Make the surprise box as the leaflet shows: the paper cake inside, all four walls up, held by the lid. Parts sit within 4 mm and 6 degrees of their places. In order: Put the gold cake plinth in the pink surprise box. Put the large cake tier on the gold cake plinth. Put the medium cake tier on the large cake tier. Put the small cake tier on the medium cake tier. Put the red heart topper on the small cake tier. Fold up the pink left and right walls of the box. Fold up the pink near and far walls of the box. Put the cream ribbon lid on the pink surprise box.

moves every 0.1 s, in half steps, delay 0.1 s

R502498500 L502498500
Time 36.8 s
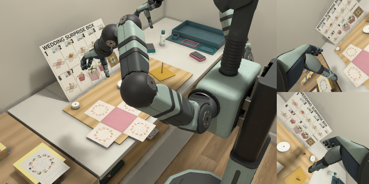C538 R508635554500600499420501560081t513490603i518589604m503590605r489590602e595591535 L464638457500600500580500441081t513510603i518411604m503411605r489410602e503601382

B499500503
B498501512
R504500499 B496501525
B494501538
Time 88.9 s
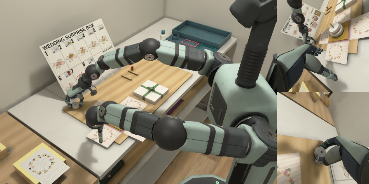C538 R429713494500600500401500486030t513518605i520561605m506561605r492535549e516631489 L463696434500600500531500405081t513510603i518411604m503411605r489410602e524627370

R506420499
R515412495500498500500
R534422488500490500500
R559442477502480500500
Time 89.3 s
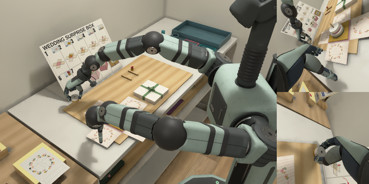C538 R431697493500600500401500485030t513518605i520561605m506561605r492535549e521619488 L463696434500600500531500405081t513510603i518411604m503411605r489410602e524627370

R582466467502470500500
R599480462500466498500
R607488461500464498500e538450471
R607490461500462498500
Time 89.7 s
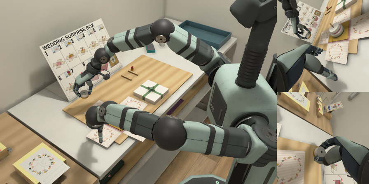C538 R448691486500600500407500464030t513518605i520561605m506561605r492535549e530605482 L463696434500600500531500405081t513510603i518411604m503411605r489410602e524627370

R606492459500462498500
R604494459500464498500
R591498466500474500500
R576506470500486500500
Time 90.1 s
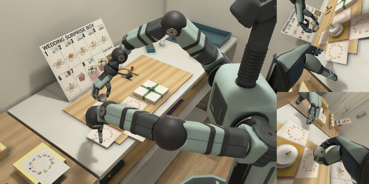C538 R469689478500600500419500442030t513518605i520561605m506561605r492535549e538597477 L463696434500600500531500405081t513510603i518411604m503411605r489410602e524627370

R565512474
R555514478500498498500e520484497
R534508486e514488508
R513502496e503496508
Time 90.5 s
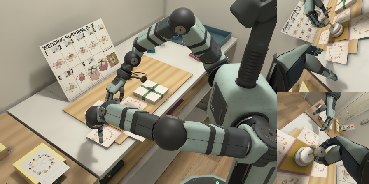C538 R482691473500600500421500439030t513518605i520561605m506561605r492535549e543594475 L463696434500600500531500405081t513510603i518411604m503411605r489410602e524627370

Re496502503
hold
hold
Rt499507499m499497500r500501499
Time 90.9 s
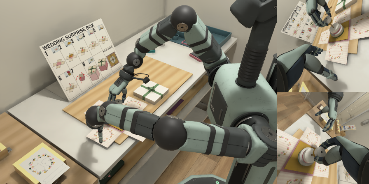C538 R482691473500600500421500439030t513518605i520561605m506561605r492535549e543594475 L463696434500600500531500405081t513510603i518411604m503411605r489410602e524627370

hold
R502500502
R502502502
R502504500
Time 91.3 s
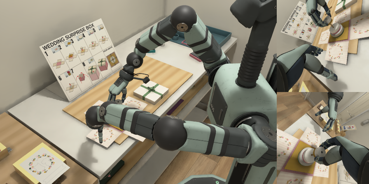C538 R482692473500600500421500439030t512518605i519561605m505561606r492536548e543594475 L463696434500600500531500405081t513510603i518411604m503411605r489410602e524627370

R502506500
R502510500
R502518500
R502530500
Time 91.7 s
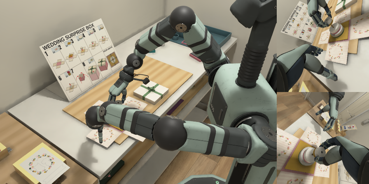C538 R482693473500600500421500439030t512518605i519561605m505562606r492536548e542594475 L463696434500600500531500405081t513510603i518411604m503411605r489410602e524627370

R502534500t501506499m500496499
R502524502
R502512502
R502506502
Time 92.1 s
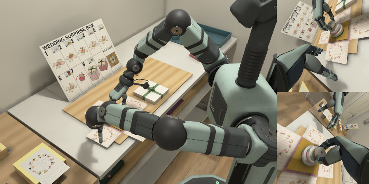C538 R482699473500600500421500439030t512518605i519561605m505561606r492536548e538598476 L463696434500600500531500405081t513510603i518411604m503411605r489410602e524627370

R504504499
hold
hold
hold
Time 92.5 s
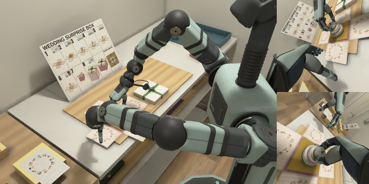C538 R482700473500600500421500439032t512518605i520562606m505562606r492536548e538598476 L463696434500600500531500405081t513510603i518411604m503411605r489410602e524627370

Rt500503500i500498500m500498500
Rt500501500i500500501m500499500
Rt500499500i500501500m500501500
hold
Rt500499500i500501500m500501500
Rt500499500i500502500m500502500
Rt500495500i500505500m500505500
Rt500492500i500507500m500508500r500499503
Rm500506500r500498505
Rt501496500r500498506
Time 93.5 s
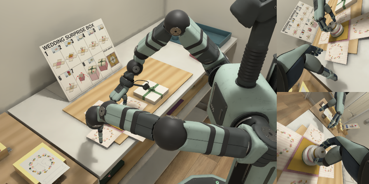C538 R482700473500600500421500439046t512510605i520569606m505569606r492535550e538598476 L463696434500600500531500405081t513510603i518411604m503411605r489410602e524627370

hold
Rr500500503
hold
hold
R502454502
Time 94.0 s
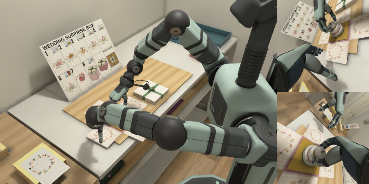C538 R482700473500600500421500439048t513509605i520570606m505570606r492534555e538598476 L463696434500600500531500405081t513510603i518411604m503411605r489410602e524627370

R503416508
R508420535
R512456565
R512484593
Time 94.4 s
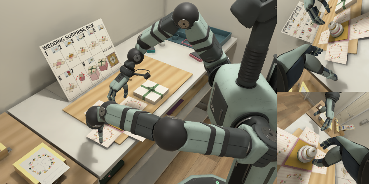C538 R483687478500600500421500439048t513509605i520570606m505570606r492534555e545592477 L463696433500600500531500405081t513510603i518411604m503411605r489410602e524627370

R513500607
R514508613
R516508611
R518506611
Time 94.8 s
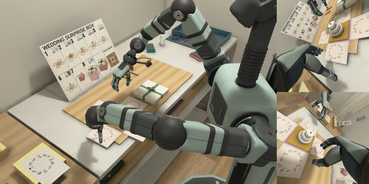C538 R485688500500600499421500439048t513509605i520570606m505570606r492534555e545591492 L463696434500600500531500405081t513510603i518411604m503411605r489410602e524627370

R518506611502500500500
R518506611
R516506611
R516506611
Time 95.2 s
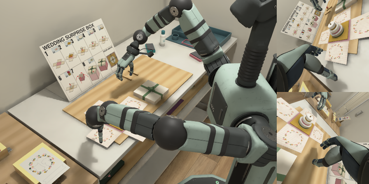C538 R489689526500600500421500438048t513509605i520570606m505570606r492534555e545596513 L463696434500600500531500405081t513510603i518411604m503411605r489410602e524627370

R515506609
R516506611
R515506609
R517506609
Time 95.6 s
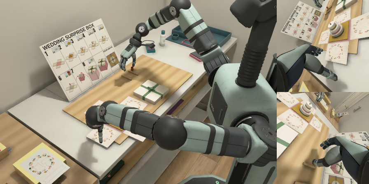C538 R492691547500600500421500438048t513509605i520570606m505570606r492534555e548602525 L463696434500600500531500405081t513510603i518411604m503411605r489410602e524627370

R517506607
R515514599
R511526585
R509548563
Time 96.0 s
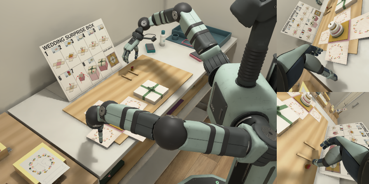C538 R495695571500600500421500438048t513509605i520570606m505570606r492534555e554619545 L463696434500600500531500405081t513510603i518411604m503411605r489410602e524627370

R507564541
R503546518
R503516504
hold
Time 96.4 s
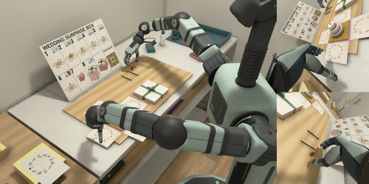C538 R495704577500600500421500439048t513509605i520570606m505570606r492534555e555629550 L463696434500600500531500405081t513510603i518411604m503411605r489410602e524627370

R503496495
hold
hold
R502498498
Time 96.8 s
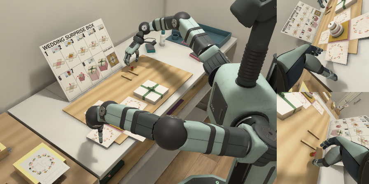C538 R496704577500600500421500439048t513509605i520570606m505570606r492534555e555629550 L463696434500600500531500405081t513510603i518411604m503411605r489410602e524627370

R499498496
hold
hold
hold
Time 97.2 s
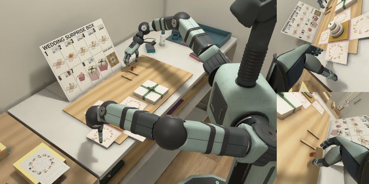C538 R495704577500600500421500439048t513509605i520570606m505570606r492534555e555629550 L463696434500600500531500405081t513510603i518411604m503411605r489410602e524627370

R504512497500498500500t500503500i500498500m500496500
R504526497t500506500i500494500m500492500
R504532497t500509500i500491500m500489500
R504528497t500510499i500490499m500494499
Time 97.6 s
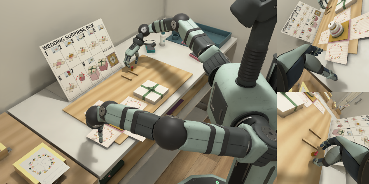C538 R495708577500600500422500438041t513512605i520566606m505565606r492534555e554631550 L463696434500600500531500405081t513510603i518411604m503411605r489410602e524627370

R504526497t500504499i500494499m500494499
R504524497t500504500i500496500
R504514497t500501500i500499500m500498500
R504506497t500506499i500498500m500497499r500500498
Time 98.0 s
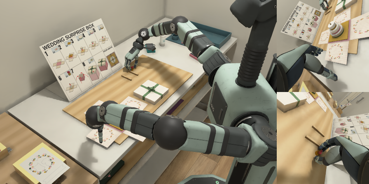C538 R496714577500600500421500438025t513520604i519556605m505558605r492534555e554635551 L463696434500600500531500405081t513510603i518411604m503411605r489410602e524627370

Rt501511498i500496499m500494499
Rr500500497
R501498496500500500500t499497501i501503501m500502501r500500502
Rr500500502
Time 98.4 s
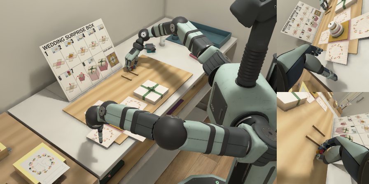C538 R496714577500600500422500438013t514528603i519553604m505553604r492534553e554635551 L463696434500600500531500405081t513510603i518411604m503411605r489410602e524627370

Rm500502501
Rt500498500i500503500m500496500
Ri500502500
Rt500501500m500495500
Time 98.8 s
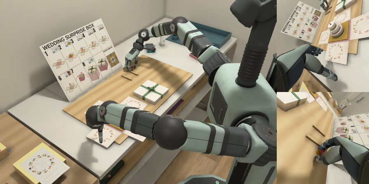C538 R496714577500600500421500438020t512522604i519554605m505554605r492534555e554635551 L463696434500600500531500405081t513510603i518411604m503411605r489410602e524627370

Rm500496500
Rm500496500
Rt500503500i500502501m500499500
Rt500505499i500500501m500499499r500500498
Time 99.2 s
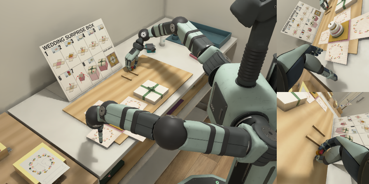C538 R496714577500600500422500438016t513523604i519554604m505549605r492534555e554635551 L463696434500600500531500405081t513510603i518411604m503411605r489410602e524627370

hold
Rt500504499i500499500r500500497
Rm500499500
Rr500500498
